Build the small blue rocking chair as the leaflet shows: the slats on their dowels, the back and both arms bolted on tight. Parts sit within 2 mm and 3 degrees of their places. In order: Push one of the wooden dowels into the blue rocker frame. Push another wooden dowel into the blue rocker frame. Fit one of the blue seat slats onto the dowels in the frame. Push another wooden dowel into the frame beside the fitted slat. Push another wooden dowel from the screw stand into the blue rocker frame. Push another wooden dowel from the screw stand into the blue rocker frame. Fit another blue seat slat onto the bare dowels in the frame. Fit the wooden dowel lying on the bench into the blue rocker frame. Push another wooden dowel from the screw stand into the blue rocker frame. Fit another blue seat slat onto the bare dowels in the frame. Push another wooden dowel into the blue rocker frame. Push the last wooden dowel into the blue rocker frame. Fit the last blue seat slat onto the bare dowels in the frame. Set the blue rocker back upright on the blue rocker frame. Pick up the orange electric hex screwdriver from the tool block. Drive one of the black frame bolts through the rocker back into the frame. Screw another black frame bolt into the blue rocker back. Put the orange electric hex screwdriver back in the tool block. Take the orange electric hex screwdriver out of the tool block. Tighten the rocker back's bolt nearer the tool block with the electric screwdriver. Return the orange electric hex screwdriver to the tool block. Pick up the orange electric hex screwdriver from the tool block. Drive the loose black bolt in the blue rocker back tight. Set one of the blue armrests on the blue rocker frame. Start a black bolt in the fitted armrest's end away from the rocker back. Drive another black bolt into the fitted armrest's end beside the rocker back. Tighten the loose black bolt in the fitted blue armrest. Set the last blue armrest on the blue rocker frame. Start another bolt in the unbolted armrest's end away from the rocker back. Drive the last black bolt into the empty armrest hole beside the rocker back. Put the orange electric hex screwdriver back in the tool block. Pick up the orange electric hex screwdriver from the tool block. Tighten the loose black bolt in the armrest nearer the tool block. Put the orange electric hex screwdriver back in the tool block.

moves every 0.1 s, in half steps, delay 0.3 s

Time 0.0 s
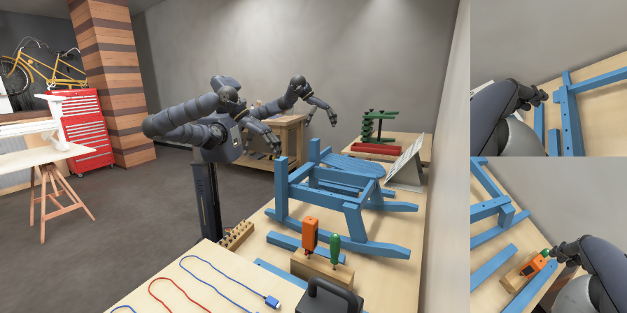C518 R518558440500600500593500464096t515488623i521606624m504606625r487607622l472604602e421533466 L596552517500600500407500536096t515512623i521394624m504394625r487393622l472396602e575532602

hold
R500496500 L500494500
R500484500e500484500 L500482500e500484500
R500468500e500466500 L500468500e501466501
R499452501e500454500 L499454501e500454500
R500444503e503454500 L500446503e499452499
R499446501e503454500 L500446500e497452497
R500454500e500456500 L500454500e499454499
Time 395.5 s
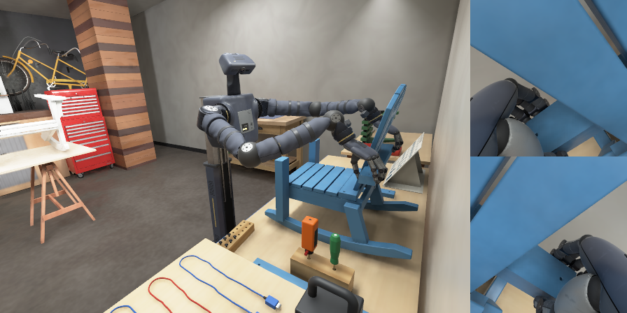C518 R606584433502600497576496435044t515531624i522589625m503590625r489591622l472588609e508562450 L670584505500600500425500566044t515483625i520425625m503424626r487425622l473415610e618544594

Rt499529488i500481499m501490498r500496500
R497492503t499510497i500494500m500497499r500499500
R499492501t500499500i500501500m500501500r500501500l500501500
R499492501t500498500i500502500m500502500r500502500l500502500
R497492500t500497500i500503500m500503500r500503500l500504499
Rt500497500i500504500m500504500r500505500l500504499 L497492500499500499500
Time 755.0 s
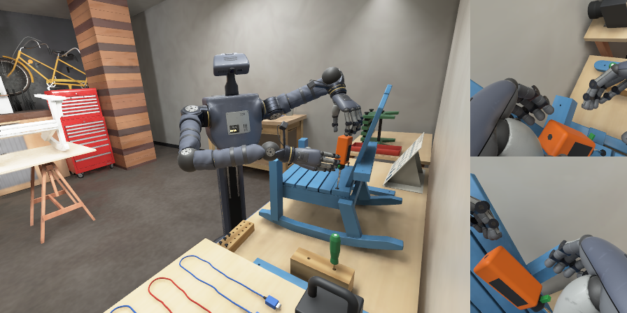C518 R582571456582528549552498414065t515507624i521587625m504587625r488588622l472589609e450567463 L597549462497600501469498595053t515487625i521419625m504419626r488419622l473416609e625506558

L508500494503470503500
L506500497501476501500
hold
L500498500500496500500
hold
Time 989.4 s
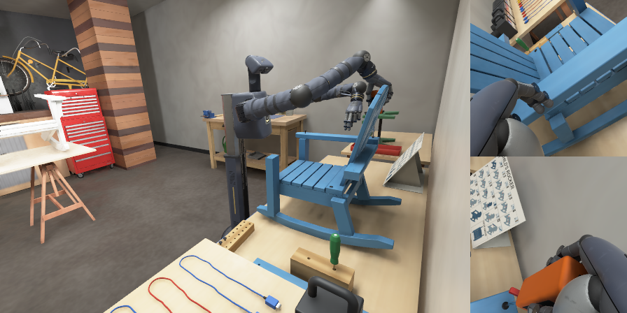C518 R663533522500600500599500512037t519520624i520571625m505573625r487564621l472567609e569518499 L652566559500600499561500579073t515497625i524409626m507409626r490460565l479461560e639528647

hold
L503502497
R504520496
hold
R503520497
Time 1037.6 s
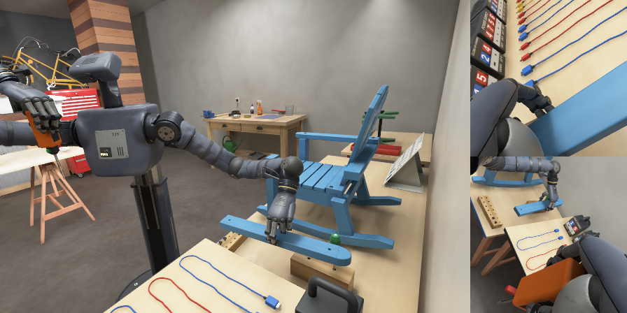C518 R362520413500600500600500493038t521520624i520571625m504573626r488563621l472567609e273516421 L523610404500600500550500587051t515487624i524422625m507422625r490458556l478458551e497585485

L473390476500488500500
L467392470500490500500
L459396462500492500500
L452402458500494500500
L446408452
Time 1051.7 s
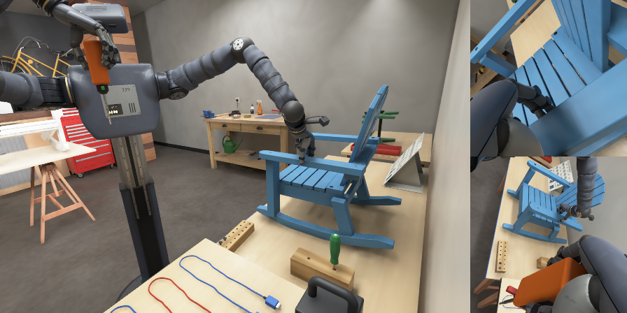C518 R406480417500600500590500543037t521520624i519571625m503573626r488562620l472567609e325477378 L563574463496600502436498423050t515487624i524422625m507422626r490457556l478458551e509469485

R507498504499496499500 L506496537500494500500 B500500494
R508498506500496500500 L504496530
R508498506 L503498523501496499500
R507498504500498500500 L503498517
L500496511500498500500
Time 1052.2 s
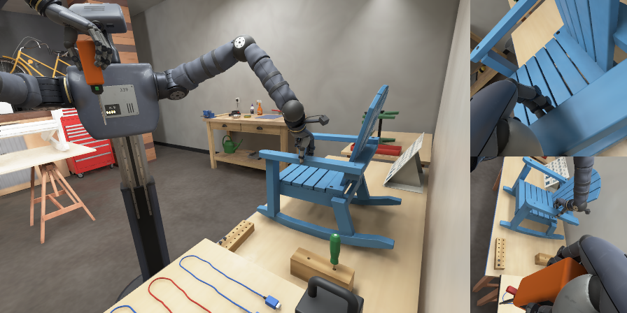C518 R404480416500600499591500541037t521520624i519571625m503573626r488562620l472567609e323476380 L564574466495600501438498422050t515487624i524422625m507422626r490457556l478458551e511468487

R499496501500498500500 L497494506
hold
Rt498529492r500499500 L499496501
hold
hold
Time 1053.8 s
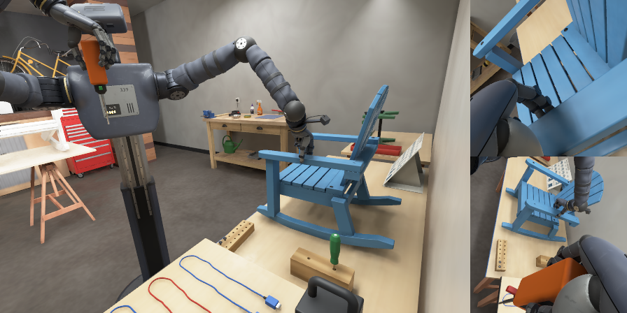C518 R406480417500600500590500543037t521520624i519571625m503573626r487562621l472567609e325476380 L565575470495600501441498419050t515487624i524422625m507422626r490457556l478458551e511469488

hold
Lt503473495
L500494500
L501494501499502501500
L501498501
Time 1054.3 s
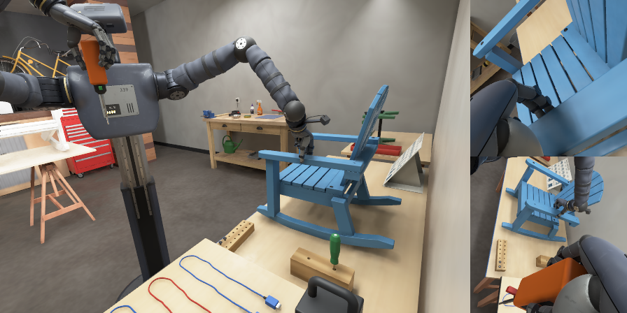C518 R406480417500600500590500543038t520520624i519571625m503573626r488563621l472567609e325476380 L565575470495600501441498419050t515487624i524422625m507422626r490457556l478458551e511469488

L500500500499502499500
hold
L499498501500500500500
hold
hold
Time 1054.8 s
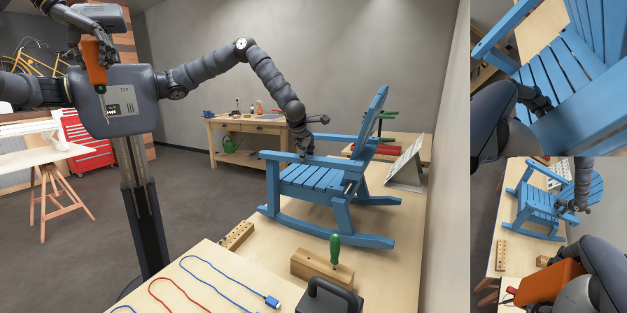C518 R406480417500600500590500543038t520520624i519571625m503573626r488563621l472567609e325476380 L565575470496600500440498420050t516488625i524422625m507422626r490457556l478458551e511469489

hold
L497496500500502500500t500472495m499514496
L497494500500504500500
hold
L499498501500502500500
L499500501
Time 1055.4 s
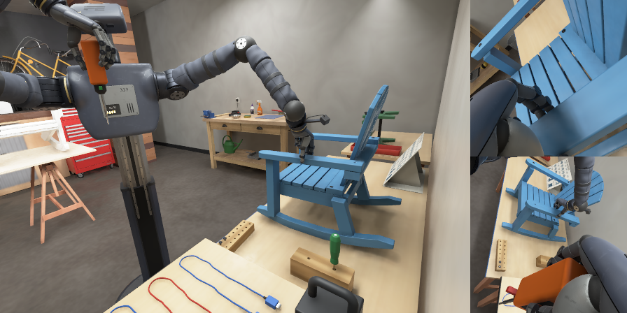C518 R406480417500600500590500543038t520520624i519571625m503573626r488563621l472567609e325476380 L565575470495600501439498421050t516488625i524422625m506422626r490457556l478458551e511469489

hold
hold
hold
hold
hold
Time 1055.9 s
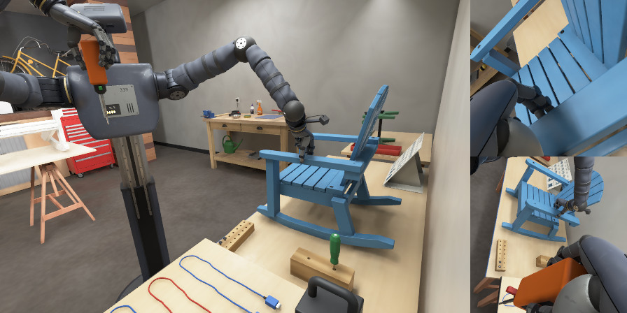C518 R406480417500600500590500543038t520520624i519571625m503573626r488563621l472567609e325476380 L565575470495600501439498421050t515488625i524423625m506422626r490457556l478458551e511469489

hold
hold
hold
hold
hold
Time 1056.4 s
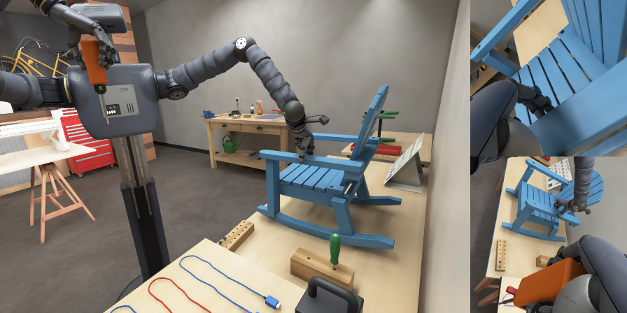C518 R406480417500600500590500543038t520520624i519571625m503573626r488563621l472567609e325476380 L565575470495600501439498421050t515488625i524423625m506422626r490457556l478458551e511469489

Rt499529491i501485496r500499500 L499498501
L499498501500498500500
hold
hold
Lt501479497i500510499m500511497
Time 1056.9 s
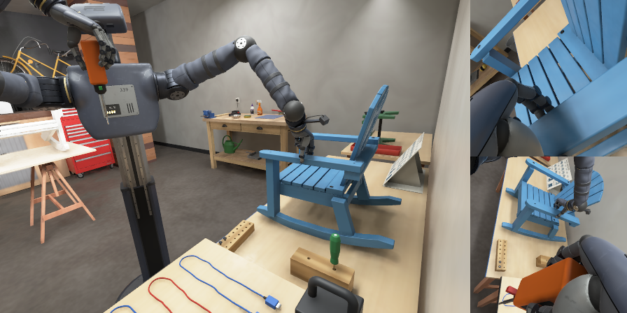C518 R406480417500600500590500543038t520520624i520571625m504573626r488563621l472567609e325476380 L565575470495600501439498421050t515488625i524423625m506422626r490457556l478458551e511469489

Lt500485498i500507499m500508497
Lt500488499i500506500m500507498
L499498501t499491499i499504499m500505498
Lt499492500i500503500m500504499l501501501
Lt499494500r500501501l501501502
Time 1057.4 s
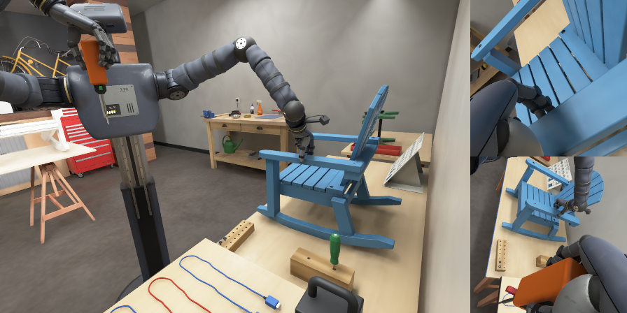C518 R406480417500600500590500543038t520520624i520571625m504573626r488563621l472567609e325476380 L565575470495600501439498420051t515488625i524422625m507422625r490457556l478458551e511469489

Lt500494500i500502500m500503499r500501503l501501503
Lt500495500r500501503
L499502501t500496500i500501500m500502500
Lt500499500m500501500r500500499l500500499
Lt500501500i500499500m500499500
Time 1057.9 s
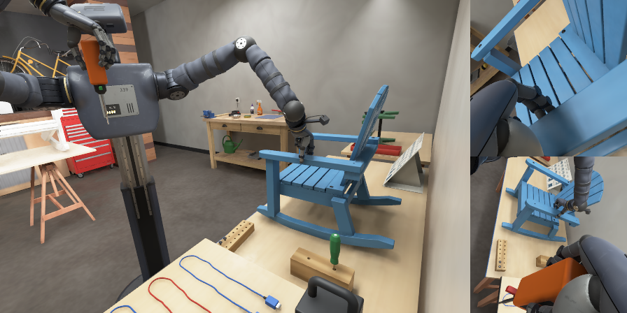C518 R406480417500600500590500543038t520520624i520571625m504573626r488563621l472567609e325476380 L565575470495600501439498420053t515490625i524422626m507422625r490458559l479459553e511469489

Lt500502500i500498500m500498500
L500500500t500503500i500496500m500496500r500500499
Lt500504500i500495500m500495500
Lt500507500i500489500m500489500r500500502l500500502
Lt500504500
Lr500501506l501502505
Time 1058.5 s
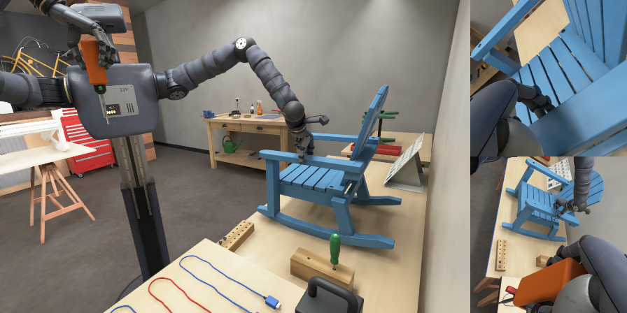C518 R406480417500600500590500543038t520520624i520571625m504573626r488563621l472567609e325476380 L565575470495600501439498420059t515492625i524419626m507419625r490458558l478459552e511469489

Ll501501504
Lr500501504l500500503
Lm499500500r500501503l500500502
L499496501r500500502l500500502
L499480501r500500502
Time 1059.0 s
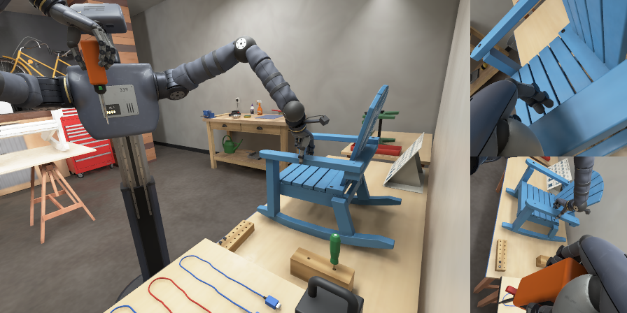C518 R406480417500600500590500543038t520520624i520571625m504573626r488563621l472567609e325476380 L565575470495600501439498420073t515497625i524409626m507409625r490459563l479461557e511469489

L499464501
L497458500
L499464499
L500478500
hold
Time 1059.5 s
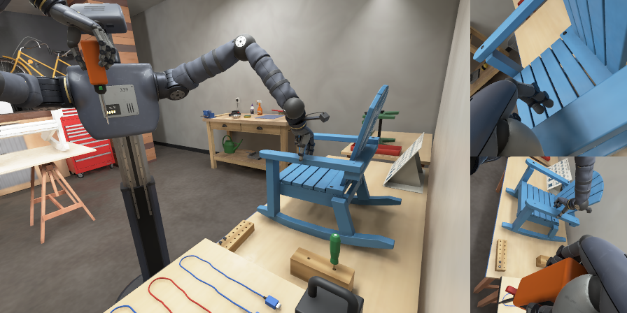C518 R406480417500600500590500543038t520520624i520571625m504573626r488563621l472567609e325476380 L565570470495600501439498420073t515497625i524409626m506409625r490460566l478460559e510465491

hold
hold
hold
L499498501
L487498510
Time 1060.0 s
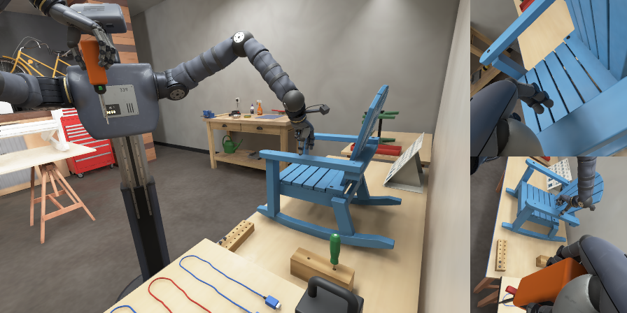C518 R406480417500600500590500543038t520520624i520571625m504573626r488563621l472567609e325476380 L565567470495600501439498420073t515497625i524409626m506409625r490460566l478460559e510464492

Rt500529491i499484496 L468500524499502499500
L453502535499502496500e487466521
L446502543499502496500e484464518
L442502544e489470531
L442502544500502497500e494480545
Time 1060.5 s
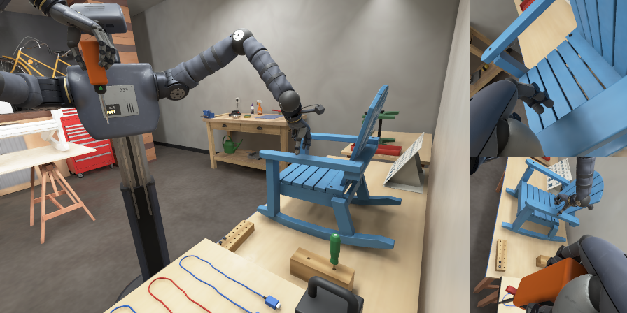C518 R406480417500600500590500543037t521520624i519571625m504573626r487562621l472567609e325476380 L559567474497600500439498421073t515497625i524409626m506409625r490460566l478460559e509459495

L449508540e497488537
L462520530500500497500
L476532518
R500498500 L489538509
L496532499
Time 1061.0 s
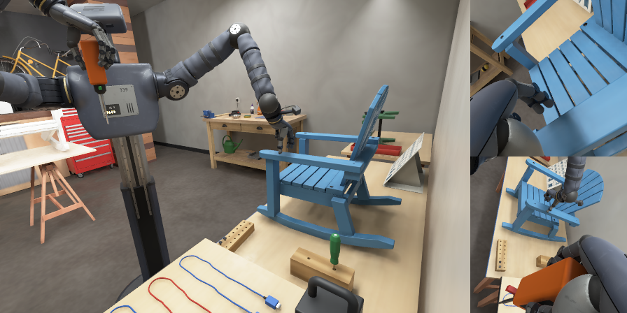C518 R406480417500600500590500543037t521520624i519572626m503573626r487562621l472567609e325476380 L546569484500600500438500422073t515497625i524409626m506409625r490460566l478460559e507455503

L496516493
L494504492
L492498492
hold
Rt498529491i501484496 L497498497
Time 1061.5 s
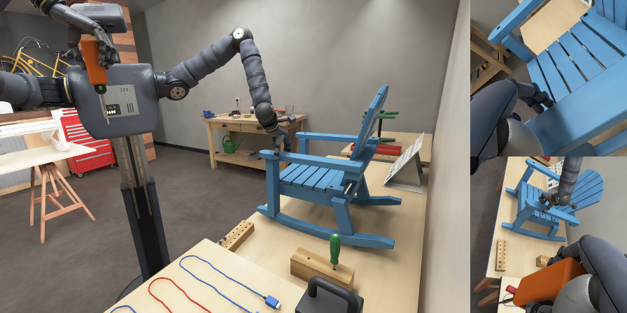C518 R406480417500600500590500543037t521520624i519572626m503573626r487562621l472567609e325476380 L544575484500600500438500422073t515497625i524409626m506409625r490460566l478460559e509459501

L500494500
L504482504
L504466507
L501454507
L500460503e483470509
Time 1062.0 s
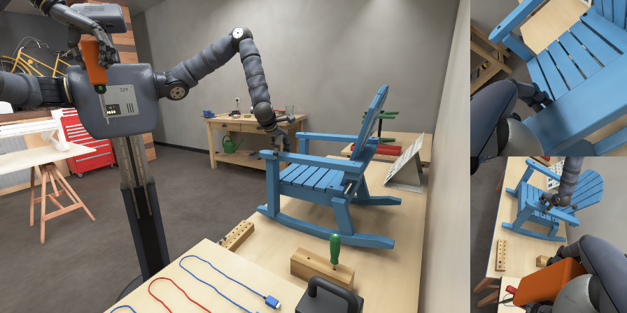C518 R406480417500600500590500543037t521520624i520572626m504573626r487562621l472567609e325476380 L544574484500600500438500422073t515497625i524409626m506409625r490460566l478460559e508457501

L499480501
hold
hold
hold
hold
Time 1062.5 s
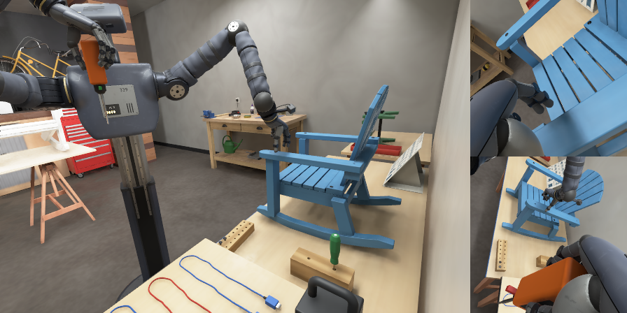C518 R405480417500600500590500543037t521520624i520572626m504573626r487562621l472567609e325476380 L544566484500600500438500422073t515497625i524409626m506409625r490460566l478460559e505452503

L499480501
Rt497528492 L497460500e489482528
L499456499e492486542
L499464501e493490535
L501478501
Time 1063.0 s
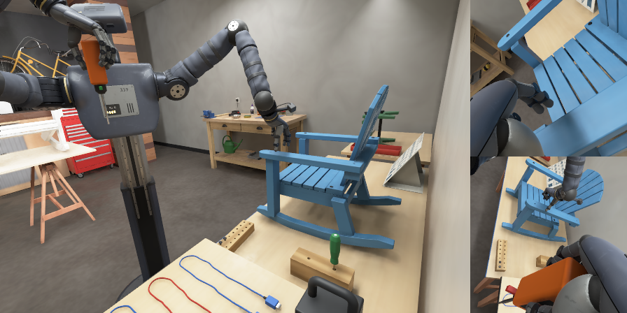C518 R406480417500600500590500543037t521520624i520571626m504573626r487562621l472567609e325476380 L544562484500600500438500422073t515497625i524409626m506409625r490460566l478460559e504450506

hold
L500500500
hold
hold
B500500503
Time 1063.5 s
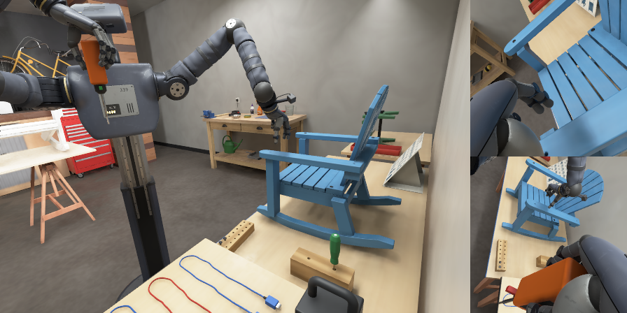C518 R406480417500600500590500543038t520520624i520571626m504573626r487562621l472567609e325476380 L544557484500600500438500422073t515497625i524409626m506409625r490460566l478460559e503449510

B500500509
B500500517
B500500523
B500500530
R503498503 B500500536
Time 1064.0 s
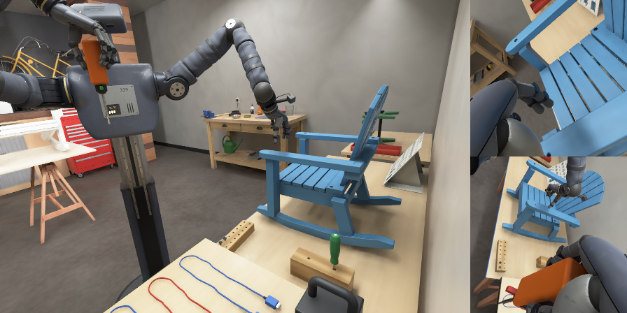C518 R407480418500600500589500545038t520520624i520571626m504573626r487562621l472567609e328476379 L544557488500600500440500420073t515497625i524409626m506409625r490460566l478460559e503448513

L500500503 B500500542
B500500547
L500500503 B500500553
B500500558
L500500503 B500500563
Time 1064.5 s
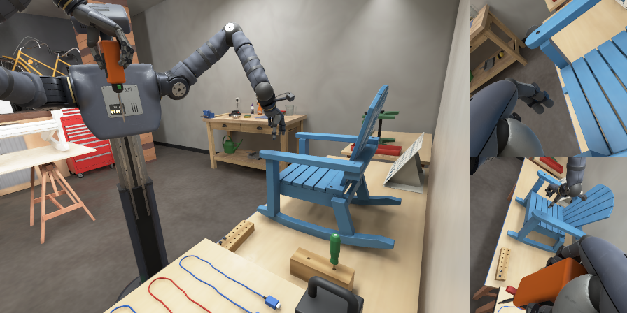C518 R419480423500600500582500557038t520520624i520571626m504573626r487562621l472567609e345476373 L544558511500600500451500413073t515497625i524409626m506409625r490460566l478460559e500449531

B500500567
B500500571
B500500575
L497500503 B500500579
B500500582
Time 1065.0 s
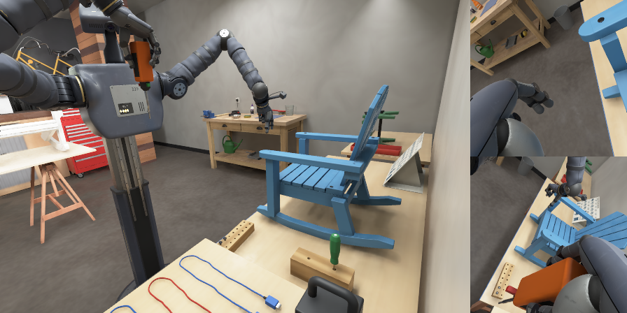C518 R436480435500600500566500575038t520520624i520571626m504573626r487562621l472567609e375476369 L537558551500600500473500404073t515497625i524409626m506409625r490460566l478460559e489449559

B500500583
B500500585
R499498501 B500500586
B500500588
B500500588
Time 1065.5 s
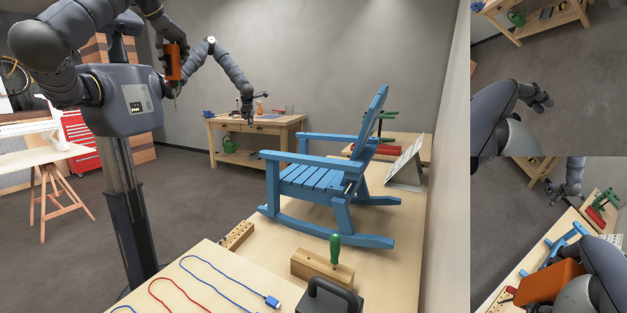C518 R452480455500600500541500591038t520520624i520571626m504573626r487562621l472567609e414476374 L514558596500600500503500400073t515497625i524409626m506409625r490460566l478460559e466448589

B500500588
B500500586
B500500585
B500500583
R499496499 L499498499 B500500581
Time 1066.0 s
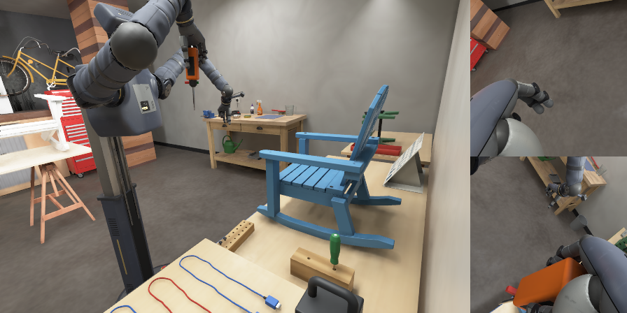C518 R462480482500600500510500599038t520520624i520571626m504573626r487562621l472567609e452476393 L476558635500600500534500406073t515497625i524409626m506409625r490460566l478460559e433448613

B500500578
Rt499527492i499485496 B500500574
B500500570
B500500566
B500500562
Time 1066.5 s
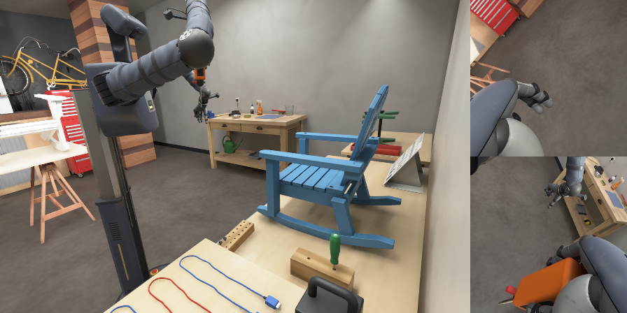C518 R464480507500600500481500598038t520520624i520571626m504573626r487562621l472567609e480476419 L432558658500600500560500420073t515497625i524409626m506409625r490460566l478460559e397448624

Rt498528492 L501498499 B500500557
B500500552
R500498497 B500500546
B500500540
L501500499 B500500533
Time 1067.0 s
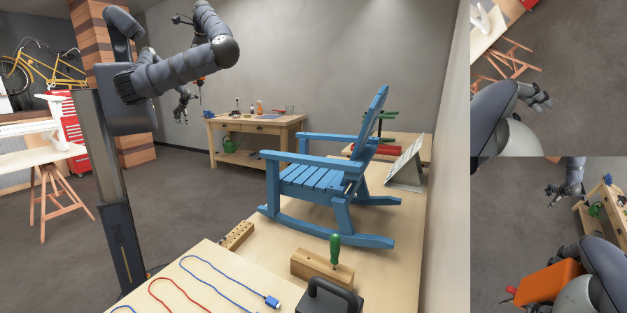C518 R460480526500600500459500591037t520520624i519571625m503573626r487562621l472567609e495476444 L396558666500600500576500436073t515497625i524409626m506409625r490460566l478460559e369448626

B500500527
R500498497 B500500521
B500500515
R500498497 L501498499 B500500508
B502500502
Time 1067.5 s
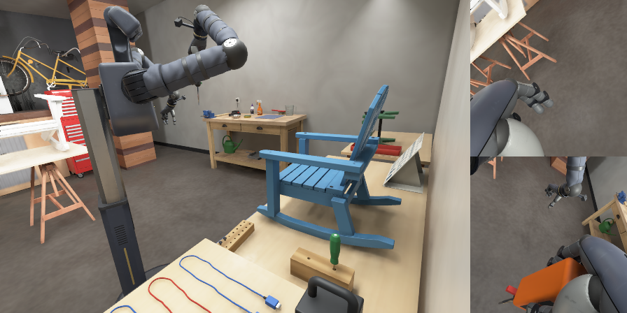C518 R456480536500600500449500586037t520520624i519571625m503573626r487562621l472567609e501476458 L377558667500600500584500445073t515497625i524409626m506409625r490460566l478460559e354449624

B509500499
B519500499
L506502503 B529500500
B538500500
B546500500
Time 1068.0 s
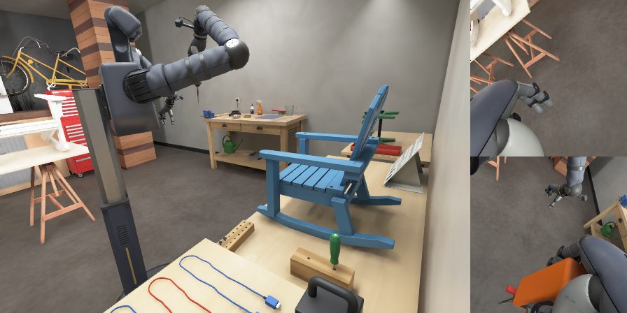C518 R457479537501600500448500585037t520520624i519571625m503573626r487562621l472567609e504476462 L377557668500600500584500446073t515497625i524409626m506409625r490460566l478460559e356448626

B553500501
B559500501
B564500501
B568500501
B570500501
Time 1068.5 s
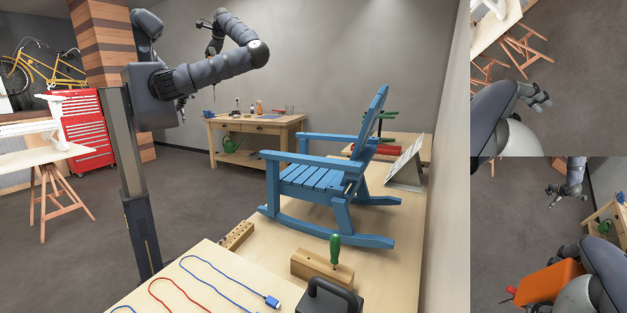C518 R480480551500600500448500585037t520520624i519571625m503573626r487562621l472567609e526476475 L399557682500600500584500446073t515497625i524409626m506409625r490460566l478460559e377449639

B570500501
B569500501
B566500501
B562500500
B557500500
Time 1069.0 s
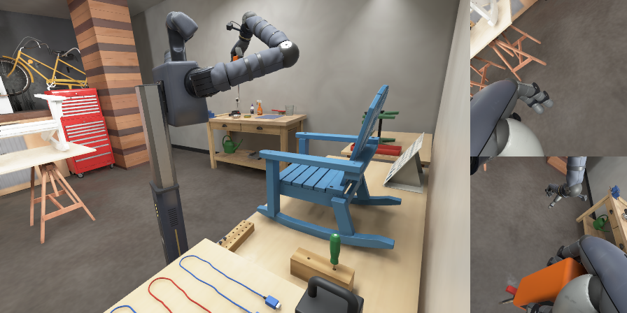C518 R512480571500600500447500585037t520520624i519571625m503573626r487562621l472567609e557476494 L430558701500600500585500447073t515497625i524409626m506409625r490460566l478460559e408449657

B550500500
B542500501
B534500501
B525500501
B515500500
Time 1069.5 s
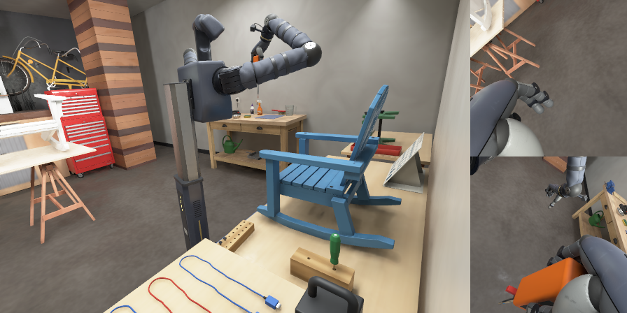C518 R537480586500600500447500585037t520520624i519571625m503573626r487562621l472567609e582476509 L455558716500600500585500447073t515497625i524409626m506409625r490460566l478460559e433449672

B505500499
B500500494
B499500486
B500500476
L504500499500502500500 B500500467
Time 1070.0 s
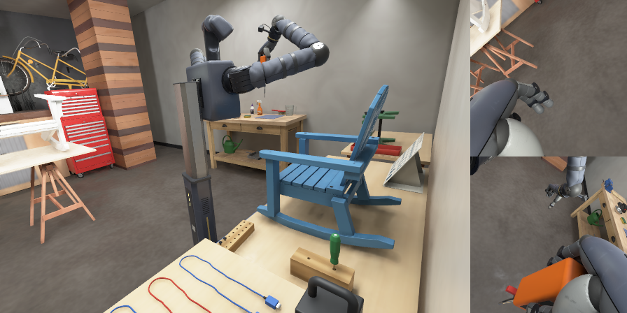C518 R543480589500600500447500585037t520520624i519571625m503573626r487562621l472567609e588476513 L461558719500600500584500446073t515497625i524409626m506409625r490460566l478460559e439449676

R508500500 L508500500 B500500459
R506498497 B500500451
L500498497 B500500444
B500500438
B500500433
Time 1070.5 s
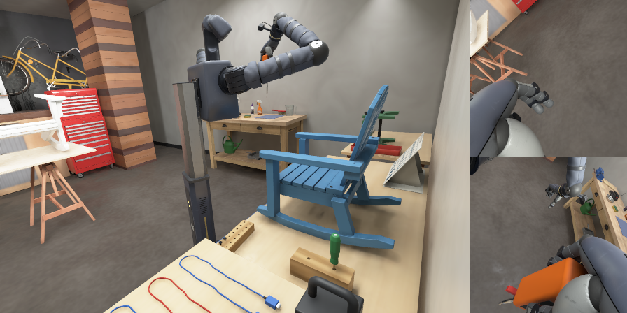C518 R547480579500600500459500591037t520520624i519571625m503573626r487562621l472567609e582476497 L483558718500600500576500435073t515497625i524409626m506409625r490460566l478460559e455449678

L501500499 B500500427
B500500423
B500500419
R499498496 B500500417
B500500416
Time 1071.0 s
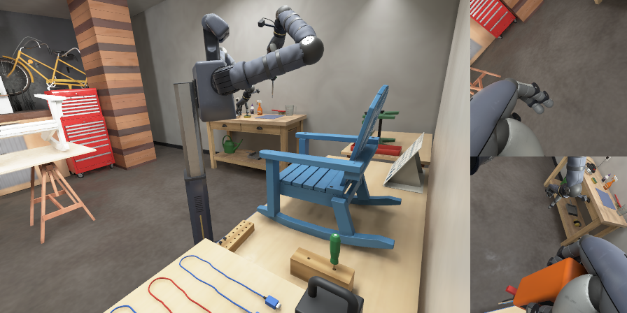C518 R551480557500600500483500599037t520520624i519571625m503573626r487562621l472567609e564476469 L524558708500600500558500418073t515497625i524409626m506409625r490460566l478460559e488449676

L499498499 B500500416
R497498500 B500500416
B500500417
B500500420
B500500424
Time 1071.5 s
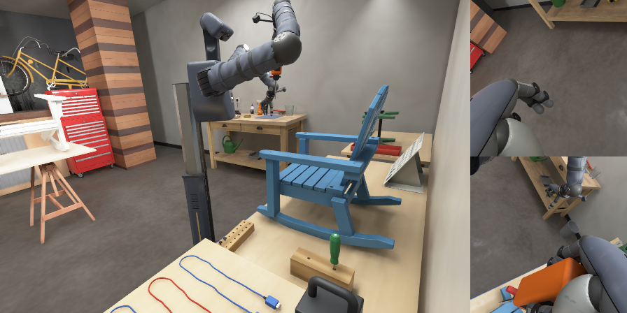C518 R548480530500600500514500599037t520520624i519571625m503573626r487562621l472567609e534476442 L569558682500600500530500405073t515497625i524409626m506409625r490460566l478460559e525449663

L497498500 B500500428
B500500434
B500500440
B500500447
L499500504 B500500454
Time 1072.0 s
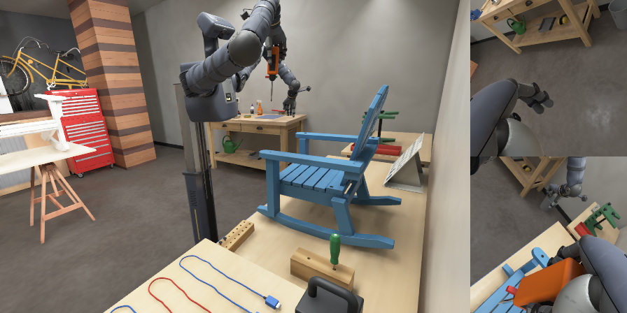C518 R539480507500600500540500591037t520520624i519571625m503573626r487562621l472567609e502476427 L601557648500600500503500400073t515497625i524409626m506409625r490460566l478460559e553449642

R500498503 B500500462
B500500470
B500500479
R500496503 B500500488
R501496504 L499500504
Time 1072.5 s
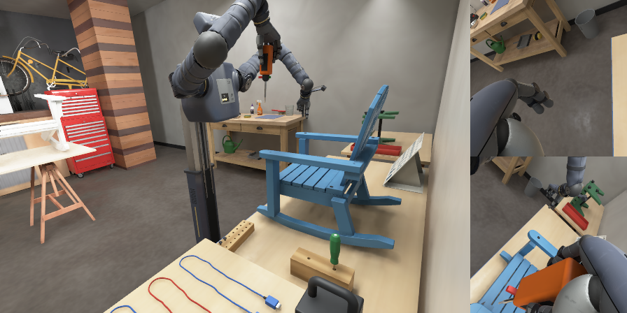C518 R531480496500600500555500584037t520520624i519571625m503573626r487562621l472567609e481476422 L614557625500600500487500401073t515497625i524409626m506409625r490460566l478460559e566449627

hold
hold
hold
Rt497528492i501485496r501498499
hold
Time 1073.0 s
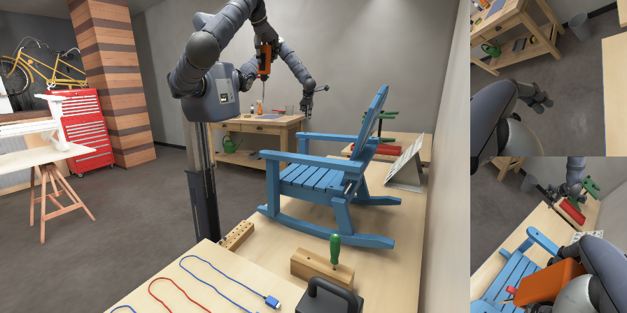C518 R530480495500600500556500583037t520520624i519571625m503573626r487562621l472567609e479476422 L616557622500600500485500401073t515497625i524409626m506409625r490460566l478460559e567449625

hold
hold
R493492496500498500500
R484496490500494500500
R473532482500490500500
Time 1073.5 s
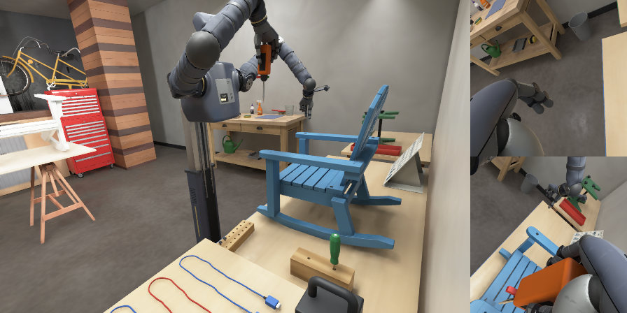C518 R530480495500600500556500583038t520520624i520571625m504573626r488562621l472567609e479476422 L616557622500600500485500401073t515497625i524409626m506409625r490460566l478460559e567449625

R463574472499486499500
R458594466500484497500
R458596466501484499500
R458596469500484500500e428566476
R458596472500484500500
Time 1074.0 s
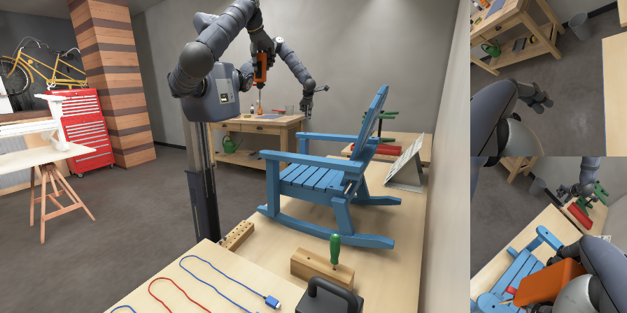C518 R523492490501600499548500588038t520520624i520571625m504573626r488562621l472567609e471487417 L616558622500600500485500401073t515497625i524409626m506409625r490460566l478460559e567449625

R458596472500484500500
R459596470500484500500t499529491r500497499
R459596468499484499500
R458596469500484497500
R459596470500484497500
